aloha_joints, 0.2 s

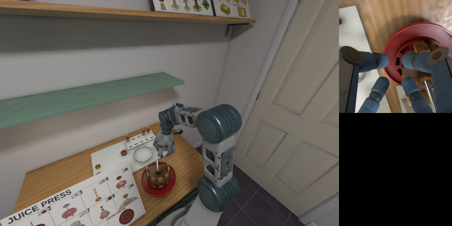R joints 74 -72 6 116 -11 56 -117, 436 -124 175, 2 11 -99, -57 82 8, 34, tips 0 -27 157, 26 0 157, 0 27 157, -27 0 157. Torso joints 589. Base. Camera 13 114 781, 69 -46 -55, -55 -83 0
[1.286, -1.262, 0.111, 2.029, -0.196, 0.972, -2.038, 0.21, 0.000, -0.027, 0.157, 0.026, 0.000, 0.157, 0.000, 0.027, 0.157, -0.027, 0.000, 0.157, 0.589, 0.000, 0.000, 0.000]

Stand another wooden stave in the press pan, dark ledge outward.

[1.183, -1.143, 0.243, 1.887, -0.179, 0.947, -1.826, 0.22, 0.000, -0.027, 0.157, 0.027, 0.000, 0.158, 0.000, 0.027, 0.157, -0.027, 0.000, 0.157, 0.589, 0.000, 0.000, 0.000]
